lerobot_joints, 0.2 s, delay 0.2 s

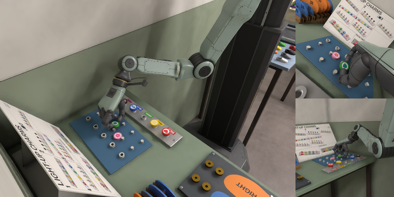R joints 36 18 88 34 -74 -40, 635 -231 840, 15 13 -98, 98 10 16, 15, tips 22 32 129, 23 79 130, 8 53 83, -13 49 74. Torso joints 649. Camera 1038 282 1535, -58 -48 -65, -65 76 1
{"j1.pos": 35.8, "j2.pos": 17.6, "j3.pos": 88.2, "j4.pos": 34.4, "j5.pos": -74.1, "j6.pos": -39.8, "grip.pos": 13, "thumb_x.pos": 22.4, "thumb_y.pos": 31.7, "thumb_z.pos": 129.0, "index_x.pos": 23.1, "index_y.pos": 79.2, "index_z.pos": 130.1, "middle_x.pos": 8.0, "middle_y.pos": 52.6, "middle_z.pos": 83.2, "ring_x.pos": -13.3, "ring_y.pos": 49.0, "ring_z.pos": 74.3, "t1.pos": 648.8}

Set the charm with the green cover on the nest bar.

{"j1.pos": 35.8, "j2.pos": 17.9, "j3.pos": 89.7, "j4.pos": 34.1, "j5.pos": -75.6, "j6.pos": -38.7, "grip.pos": 12, "thumb_x.pos": 22.3, "thumb_y.pos": 32.8, "thumb_z.pos": 127.6, "index_x.pos": 23.4, "index_y.pos": 77.7, "index_z.pos": 129.6, "middle_x.pos": 7.9, "middle_y.pos": 52.6, "middle_z.pos": 83.0, "ring_x.pos": -13.2, "ring_y.pos": 49.2, "ring_z.pos": 73.4, "t1.pos": 648.8}
